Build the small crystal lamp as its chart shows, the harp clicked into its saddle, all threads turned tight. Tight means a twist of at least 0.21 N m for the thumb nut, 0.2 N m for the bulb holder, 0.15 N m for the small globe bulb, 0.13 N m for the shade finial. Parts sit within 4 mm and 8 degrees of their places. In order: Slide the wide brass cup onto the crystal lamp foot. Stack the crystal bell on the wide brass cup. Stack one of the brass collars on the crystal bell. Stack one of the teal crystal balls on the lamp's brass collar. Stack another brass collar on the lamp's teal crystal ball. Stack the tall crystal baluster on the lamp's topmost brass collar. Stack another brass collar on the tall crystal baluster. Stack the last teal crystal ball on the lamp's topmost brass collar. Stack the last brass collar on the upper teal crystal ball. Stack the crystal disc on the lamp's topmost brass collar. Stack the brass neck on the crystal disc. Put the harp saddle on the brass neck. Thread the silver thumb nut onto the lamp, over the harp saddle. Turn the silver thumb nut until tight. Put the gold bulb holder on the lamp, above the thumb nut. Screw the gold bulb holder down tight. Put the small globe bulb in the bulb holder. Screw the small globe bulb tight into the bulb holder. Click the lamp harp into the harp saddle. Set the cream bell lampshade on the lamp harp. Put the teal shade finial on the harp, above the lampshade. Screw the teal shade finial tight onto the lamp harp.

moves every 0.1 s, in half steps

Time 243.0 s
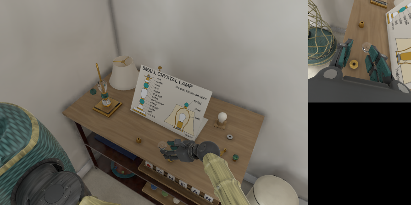C545 R512715388439564546560500580045e555643248

R513506486
R503502497
hold
hold
R497518501
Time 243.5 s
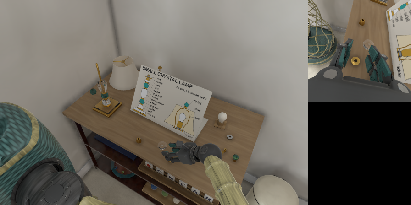C545 R513716387439564547561500579045e554643245

R497540501
R499546502
R500538500
R500522500
R498508499
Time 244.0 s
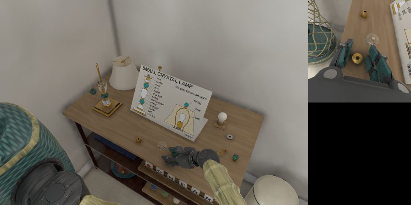C545 R513725387439564546561501579045e555644249

hold
R498500499500500500473
hold
R499500502
hold
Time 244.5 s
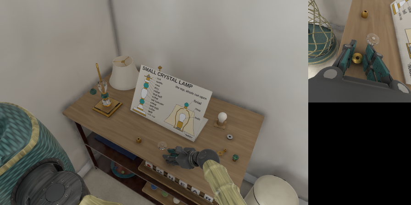C545 R513725387439564546561501579028e555644249

hold
hold
R498476499
R496452505
R481436518500498500500
R464432536500496500500
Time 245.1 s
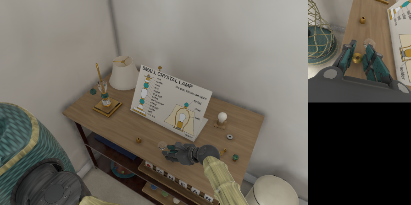C545 R511717388439564546561500579028e555643248

R449434554500494500500
R439440562500492500500
R434444564500492500500
R433442566502492501500e527488585
R435442567502494501500e524488588
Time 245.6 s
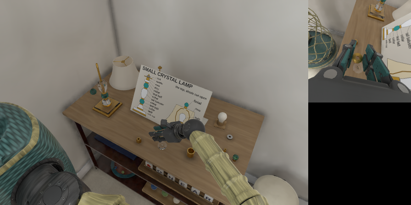C545 R495700405436565542555500584028e563639267

R435444567502494501500
R433444566
R433444566500496500500
R435442567500496500500
R435442567502496501500
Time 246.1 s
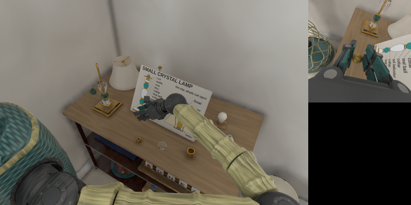C545 R478685423434565538551500586028e567631294

R435444565
R434444564500498500500
R433444566500496500500
R435442567
R435442567502498501500
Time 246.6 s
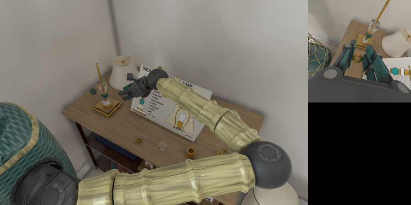C545 R460669442433565536548501588028e565620322

R435444565502498501500
R435444565
R433442566
R433444566502498501500
R435444565
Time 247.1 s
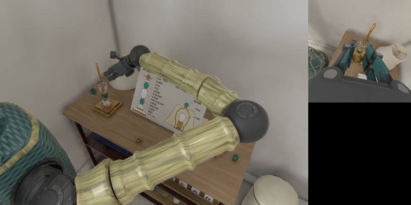C545 R442654460432565535546500589028e557609347

R440448561
R447454555
R460464541
R472474527
R487488514
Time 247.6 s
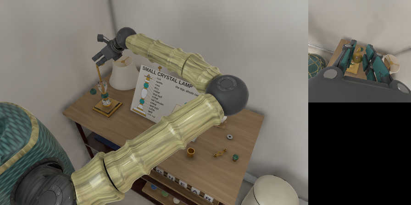C545 R430643474432565535546500589028e547602362

R496496505
hold
hold
hold
hold
R483500508
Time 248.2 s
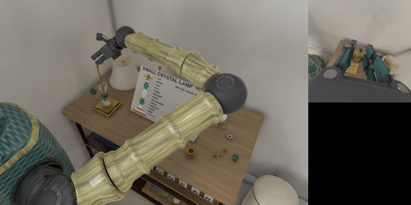C545 R429642474432564536546500589028e547602363

R468500516
R465504519498500499500
R469508515
R483514508
R495518502
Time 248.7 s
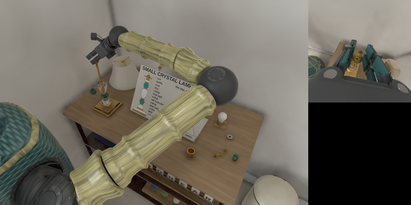C545 R422644478432565535546500589028e543600370

R500516500
R500512500
hold
R498502499
hold
hold
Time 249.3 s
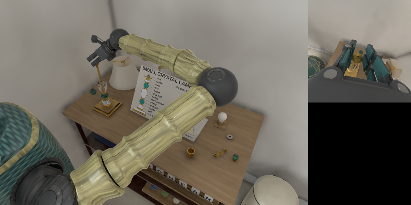C545 R422647478432565535546500589028e543602370

R500518500
R500538500
R500558500
R500570500
R498576499e502528510
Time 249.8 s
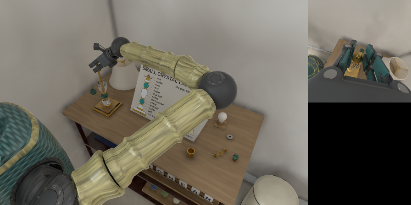C545 R422659478432565535546500589028e544607372

R500572500e500524509
R500558500e501522507
R500542500e502516505
R498530499
R498520499
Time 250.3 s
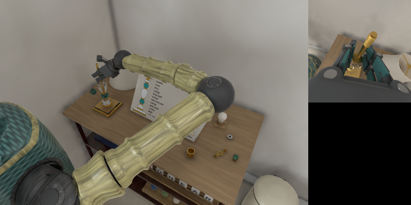C545 R422672478432565535546501589028e544612374

R500510500
hold
hold
R498502499500500500517
hold
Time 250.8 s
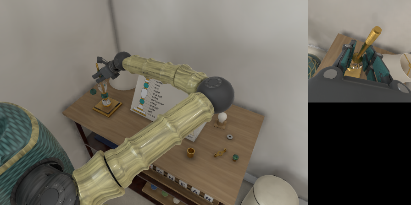C545 R422674478432565535546500589033e544613374

R500500500
hold
hold
hold
R518494490
R538484480
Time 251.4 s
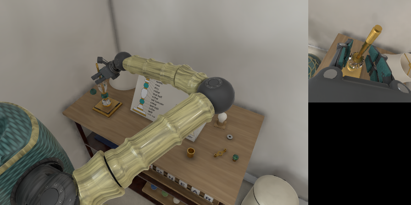C545 R423674477432565535546500589046e545613372

R554466478500496500500
R559446485500492500504
R553426500500486500500
R540412514500480500506
R527412532500480500500
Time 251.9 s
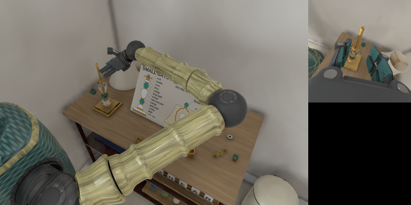C545 R436661474430564530539500592052e551617363

R513424550500482500503
R492456571500484500500e459498567
R471488588499488502500
R456516592500494500500
R448534586500496500503
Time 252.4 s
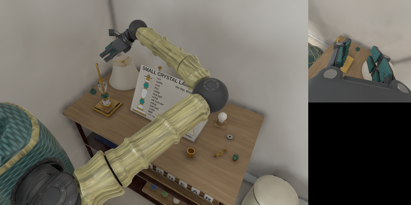C545 R435649494426564519525501597055e540618381

R444552571500496500500
R441568557502496501500
R442582535502496501500
R442590516
R445594506503498499500e473540531
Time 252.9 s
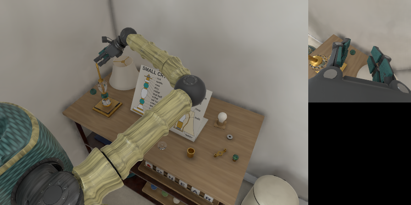C545 R420668507425564515521501598058e528630397

R445596501501496498500e475544526
R446594502500496500500e472550527
R447596500500496500500e471550524
R447596500500496500500e470552524
R449590501500496500500e468552523
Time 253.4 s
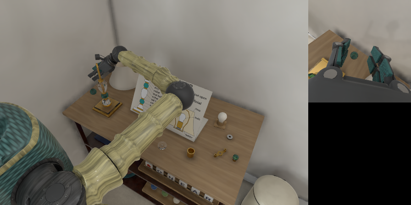C545 R405694508424564512516501599058e520643405

R451586502502496501500e465548524
R456578500500496500500e470544517
R467558500
R478538499
R487518499
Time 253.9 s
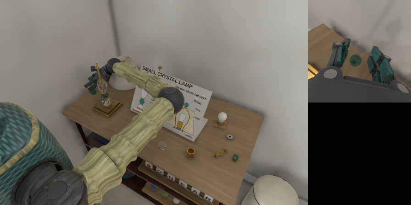C545 R395712508424564510513501599058e512654410

hold
hold
hold
hold
hold
R500512500
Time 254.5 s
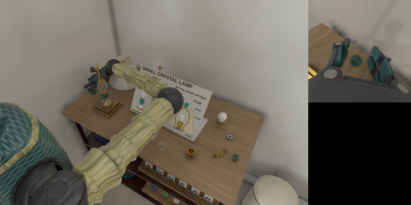C545 R394713508424564510514501599058e512654410

R502526501
R502536501
R501540503
R499534502
R500524500
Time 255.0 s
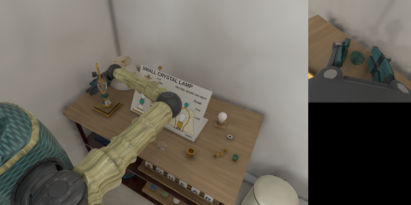C545 R395722508424564510514501599058e510660410

R500514500
R500508500
hold
R500500500503498499472
hold
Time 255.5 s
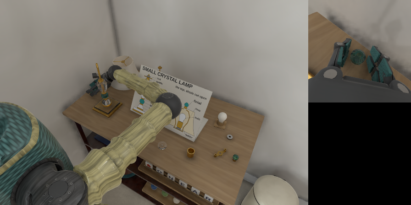C545 R395724508424564510513500599044e510662410

R500500500500500500500
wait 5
R501502498
hold
hold
hold
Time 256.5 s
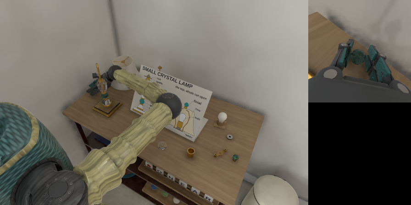C545 R395724508424564510513500599041e510662409

R501480498
R501456498
R509428495500496500500e514454498
R521412492500494500500e520450494
R533404491500490500500e525450487
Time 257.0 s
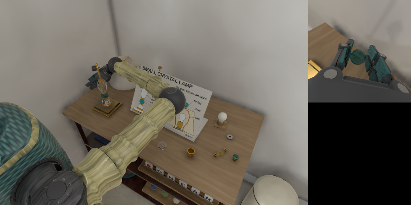C545 R398708507424564508510500599041e514653409

R539402487500486500500e523454488
R542402484497486501500e524458485
R545404483497484501500e523462484
R545404483500482500500
R547404484500480500500
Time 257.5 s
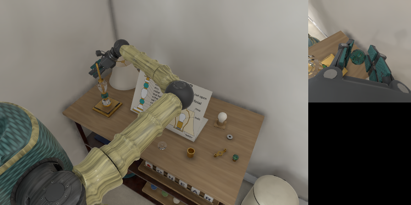C545 R410682503424564497496500600041e520642404

R545404483500478500500
R546404481499476502500
R548406480497474501500
R549408478498470499500e492456503
R548410471500468500500e491454505
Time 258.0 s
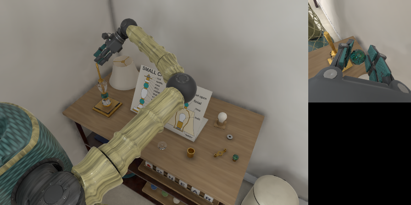C545 R422659498426564481475500597041e521631403

R545416463500466500500
R541434453500466500500
R533452447498468499500
R523468453498476499500
R514478469500482500500
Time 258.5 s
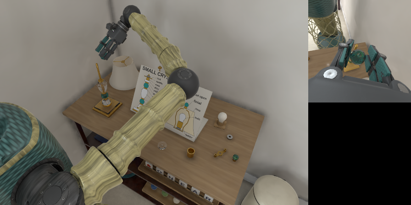C545 R432643486434565462450500587041e523624401

R507488484
hold
hold
hold
R481500489
R462502476
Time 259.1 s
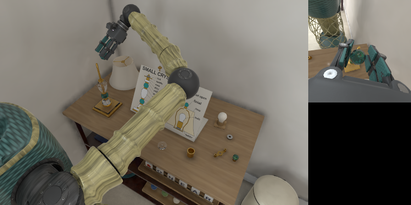C545 R433641483435564459447500585041e523624401

R451502471498500499500
R455502473
R472512483499500502500
R488520492
R498520499
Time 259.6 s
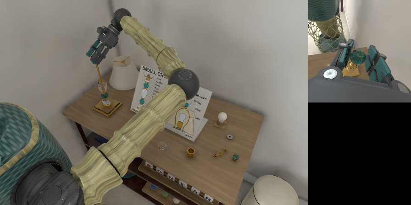C545 R422644477435564459446500584041e523625401

R500516500
hold
hold
hold
hold
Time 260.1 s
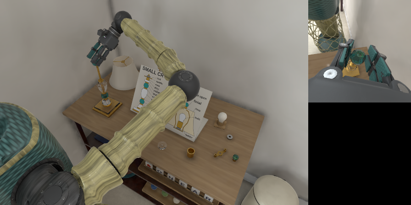C545 R422646477435564459446500584041e523626401

R498522499
R498548499
R500572500
R498584499
R498580499
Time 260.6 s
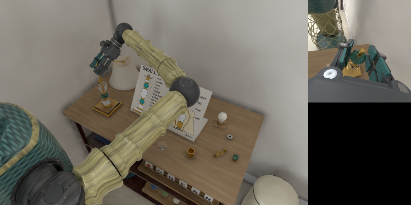C545 R422660477435564459446500584041e524634401

R498562499
R498542499
R498526499
R498514499
hold
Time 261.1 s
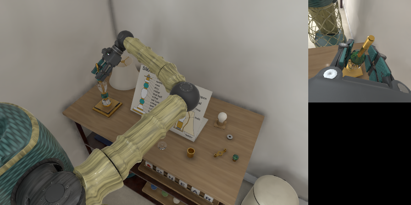C545 R422670477435564459446500584041e525640400

hold
R500502500
R500500500501500498517
hold
R500498500500500500500
hold
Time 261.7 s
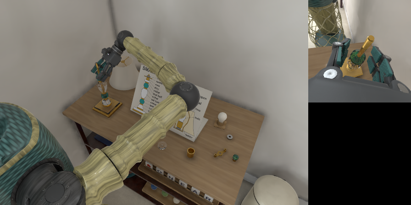C545 R422670477435564459446500584058e525639400

hold
R498500499
hold
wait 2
R517494510
R538488524e500486500
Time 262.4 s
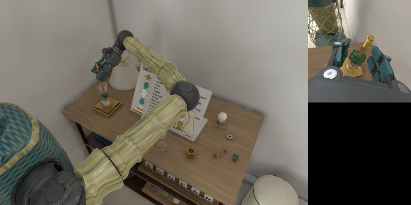C545 R424670478435564459446500584058e525639400

R562482533
R579478534500500500496
R591478528
R598476520500500500495
R601476515
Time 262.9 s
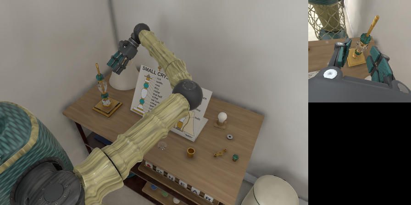C545 R446664486435564459447500585052e527636398

R601474510501504498500
R601476504498508499500
R603474496498510499495
R601476491500514500500
R599476485500516500500
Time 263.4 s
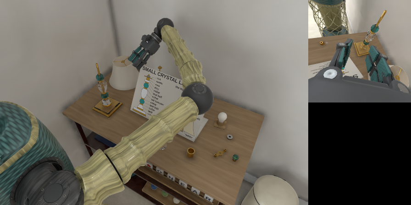C545 R474658486431563464454500589047e536633389

R600476482499518502500
R601476480499520502500
R601478480500520500500
R600478482500520500500
R599482481499520502500
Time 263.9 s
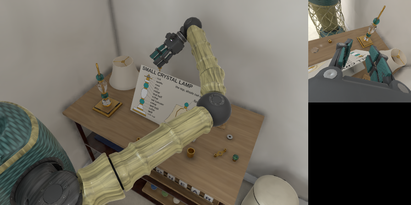C545 R499652481426563476470500595047e547631374

R600488482499522502500
R601502484499524502500
R599516490499526502500
R592538496499530502500
R583556500499532502500
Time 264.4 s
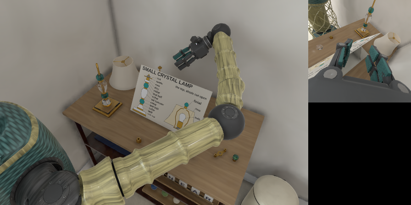C545 R527653477421561494492500600047e554633361

R570574505499532502500
R555586510499530502500
R540596514502530501500
R530598516502528501500
R526600516502526501500
